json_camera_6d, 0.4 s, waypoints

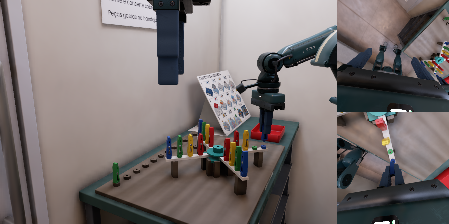R 307 55 845, 2 97 23, -24 -22 95, 11. L 6 -54 337, 1 97 23, 10 -23 97, 110. Base. Camera 387, -1 -97 -23
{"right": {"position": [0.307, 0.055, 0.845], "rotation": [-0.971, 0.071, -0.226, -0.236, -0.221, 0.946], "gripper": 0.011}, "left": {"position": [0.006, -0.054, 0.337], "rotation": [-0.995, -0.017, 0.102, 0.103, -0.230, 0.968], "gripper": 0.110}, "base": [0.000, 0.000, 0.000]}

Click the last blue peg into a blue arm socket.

{"right": {"position": [0.307, 0.066, 0.847], "rotation": [-0.972, 0.063, -0.228, -0.237, -0.230, 0.944], "gripper": 0.000}, "left": {"position": [0.006, -0.054, 0.337], "rotation": [-0.995, -0.017, 0.101, 0.103, -0.230, 0.968], "gripper": 0.110}, "base": [0.000, 0.000, 0.000]}
